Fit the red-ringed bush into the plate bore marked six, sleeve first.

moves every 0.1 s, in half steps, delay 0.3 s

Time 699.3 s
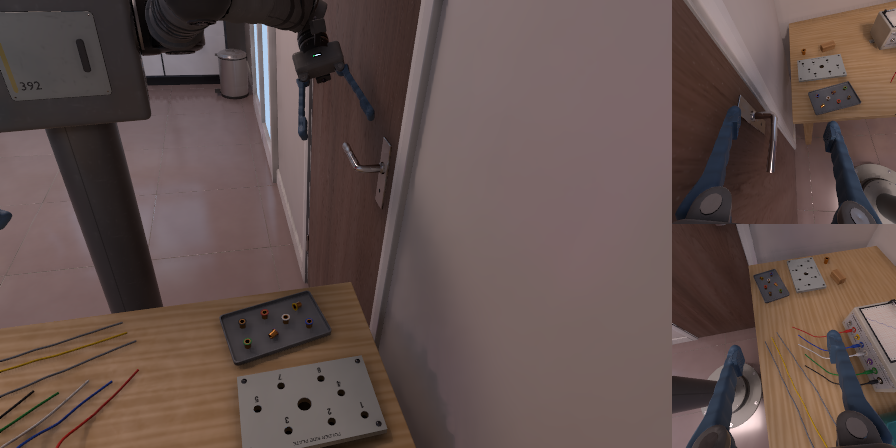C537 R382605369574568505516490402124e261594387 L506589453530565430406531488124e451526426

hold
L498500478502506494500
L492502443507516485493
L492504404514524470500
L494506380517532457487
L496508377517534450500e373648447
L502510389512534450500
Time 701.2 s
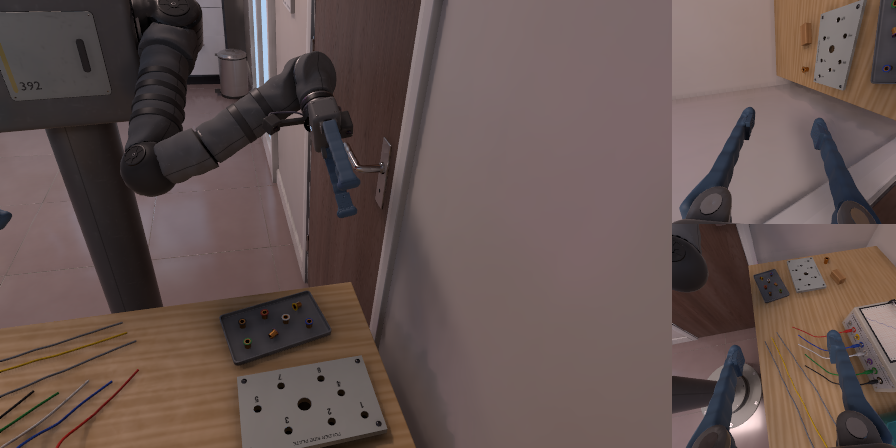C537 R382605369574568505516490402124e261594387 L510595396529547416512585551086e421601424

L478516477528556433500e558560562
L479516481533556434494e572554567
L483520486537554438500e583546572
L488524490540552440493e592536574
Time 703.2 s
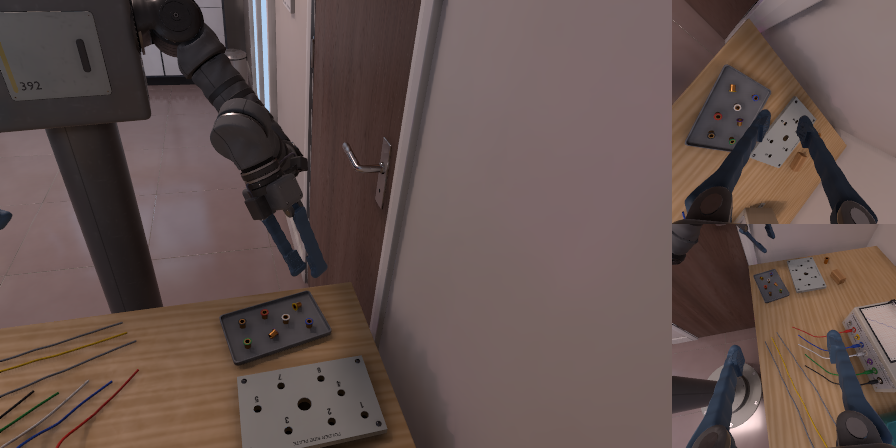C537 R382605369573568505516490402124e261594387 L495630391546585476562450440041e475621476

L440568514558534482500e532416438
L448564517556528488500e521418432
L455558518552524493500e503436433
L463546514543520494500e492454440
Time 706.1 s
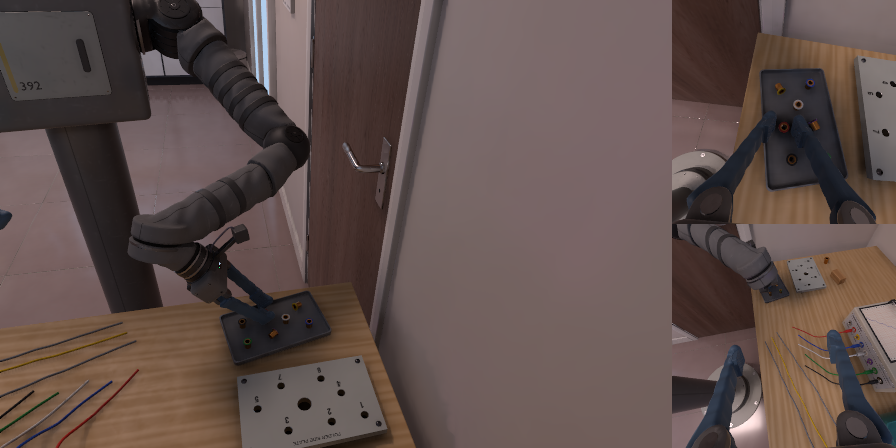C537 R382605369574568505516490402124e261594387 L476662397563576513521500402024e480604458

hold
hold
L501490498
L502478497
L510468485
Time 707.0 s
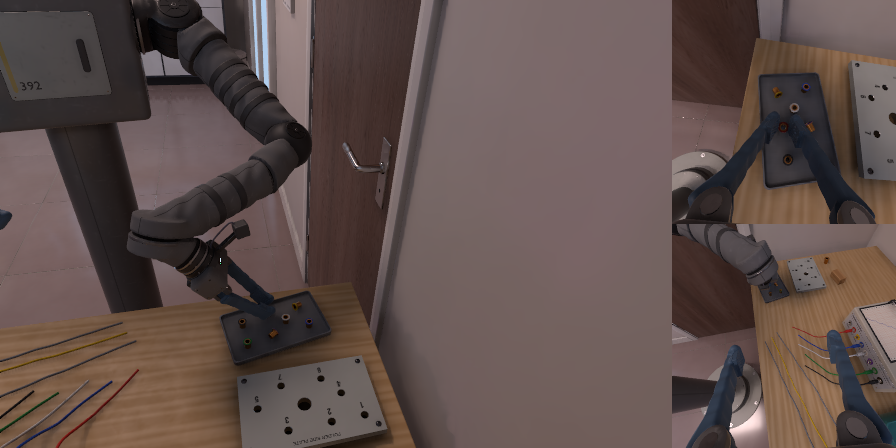C537 R382605369574568505516490402124e261594387 L477658395563576513521500402015e481602457

L558492405501502498500e452506451
L559496404e440510447
L557502407e427518447
L551506418e420520449
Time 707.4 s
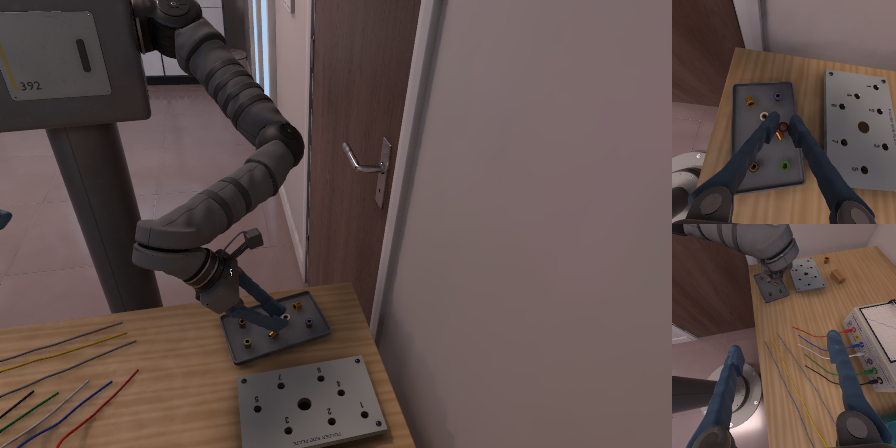C537 R382605369573568505516490402124e261594387 L485654383563576515522501402015e477600451

L543512430e423512452
L535512446
L525510459
L516506474
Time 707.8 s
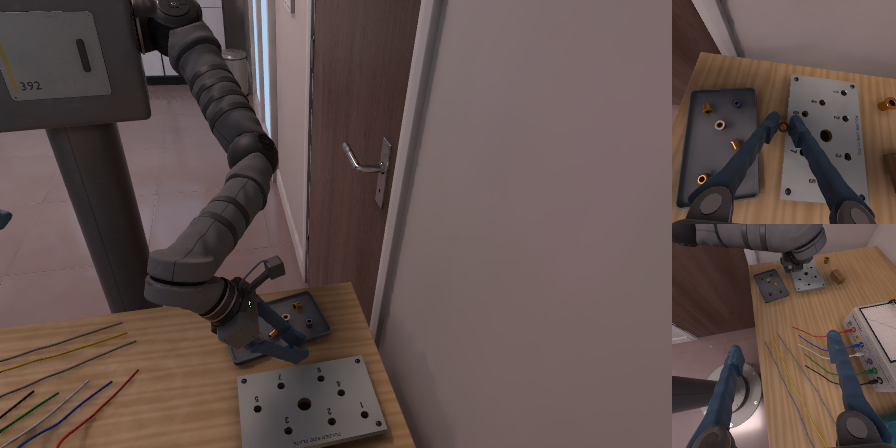C537 R382605369573568505516490402124e261594387 L495654367562577516522502402015e465602441

hold
hold
hold
hold
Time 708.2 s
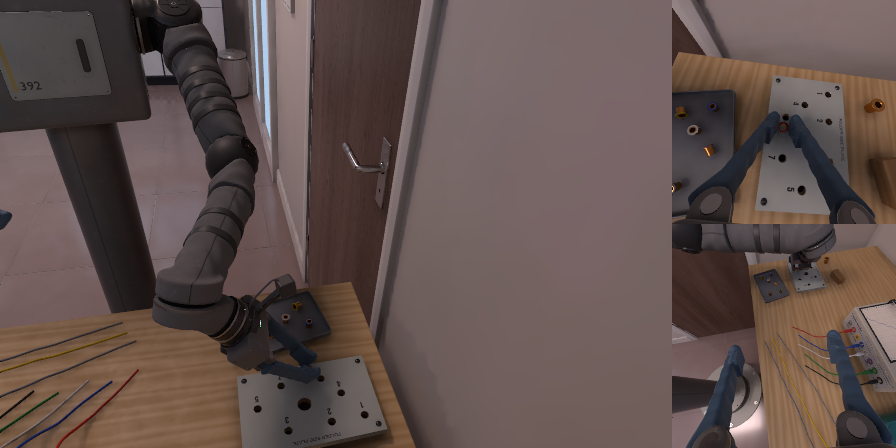C537 R382605369573568505516490402124e261594387 L499656361563576515521502402015e456601434

L509502502
L516504503
L525506504
L527508504
L522508505
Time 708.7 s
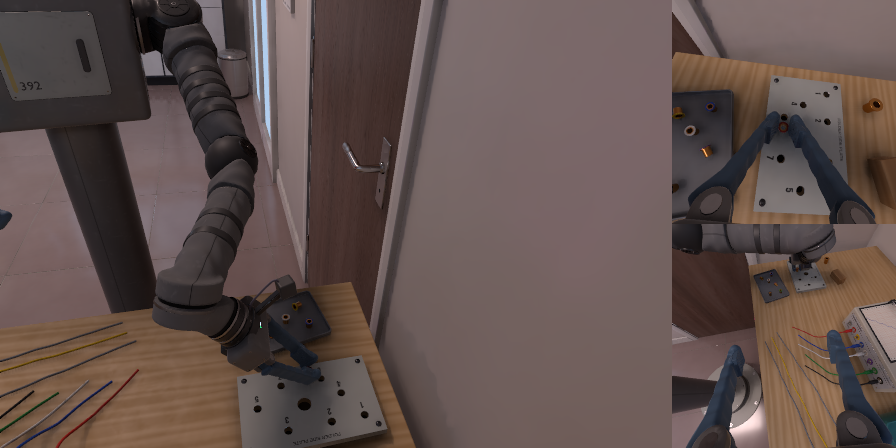C537 R382605369574568505516490402124e261594387 L500656360564576514520501402015e456601434

L513510503
L507510501
L503512500
L500510500
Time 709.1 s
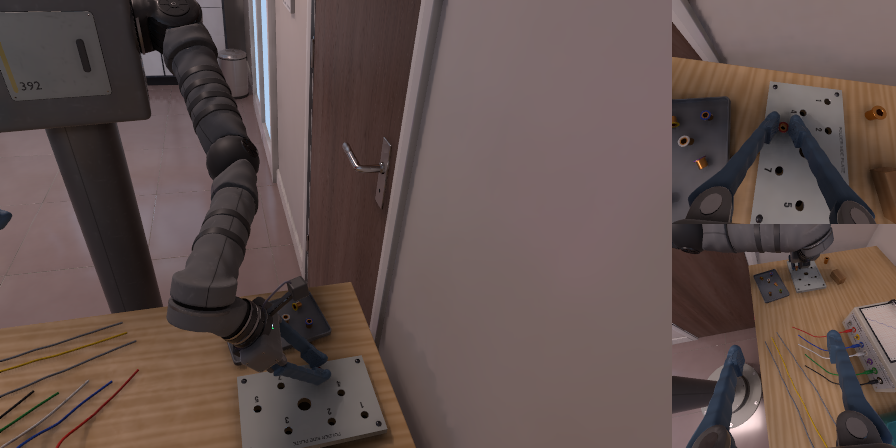C537 R382605369574568505516490402124e261594387 L504657361563576514521501402015e457601435

L498508499
L499506502502500501500
hold
L499502502
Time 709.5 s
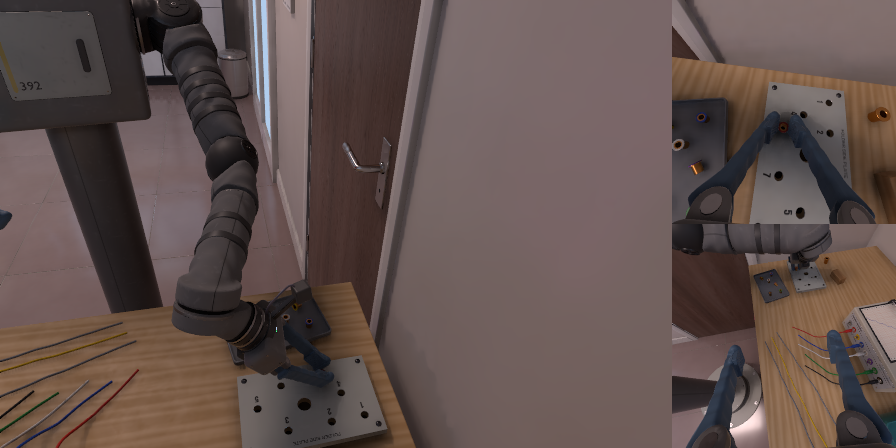C537 R382605369574568505516490402124e261594387 L505659361564576514520501402015e456601435

hold
hold
L499502502500500500511
hold
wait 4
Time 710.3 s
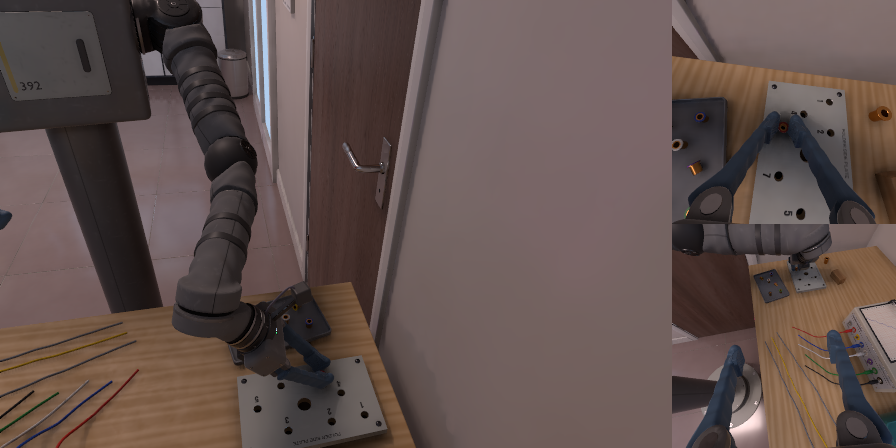C537 R382605369574568505516490402124e261594387 L505659361564576514520501402015e456602435

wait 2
L506498499
L507494501500500500475e496502499
L507494501
hold
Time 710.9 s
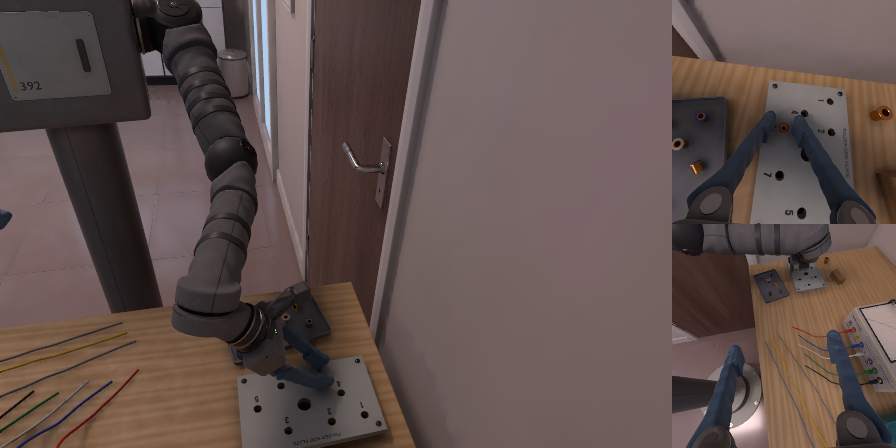C537 R382605369574568505516490402124e261594387 L505659361563576514520502402025e456602435

hold
hold
hold
hold
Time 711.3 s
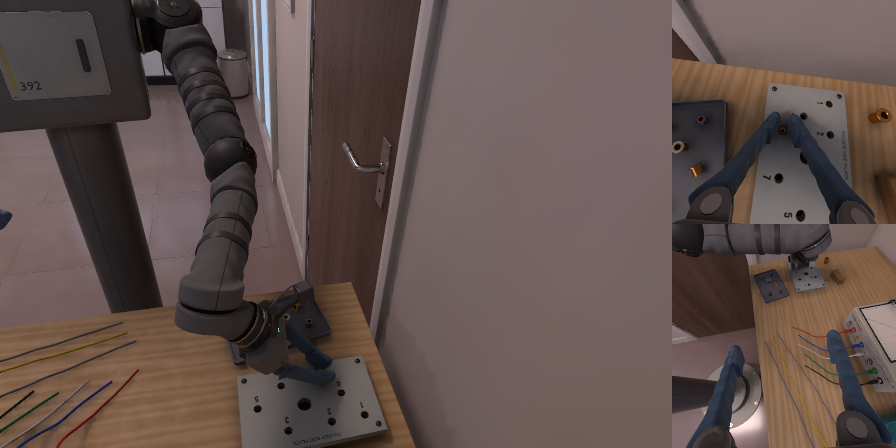C537 R382605369574568505516490402124e261594387 L506659361563576514520502402001e455602435

L500504500
L500506500
L500510500
L500510500
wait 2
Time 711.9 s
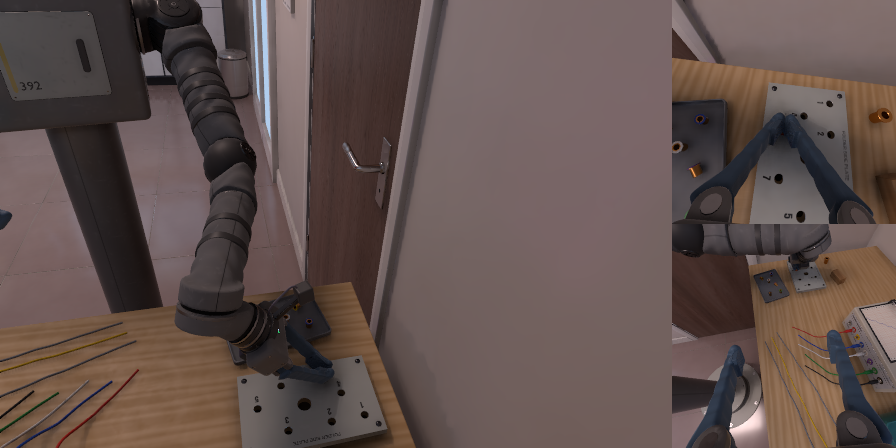C537 R382605369574568505516490402124e261594387 L506659361563576514520502402000e455602435

hold
L499494502
L494476501502500501535
L486446499
L474420494500500500540
L461404492500500500540e526464493
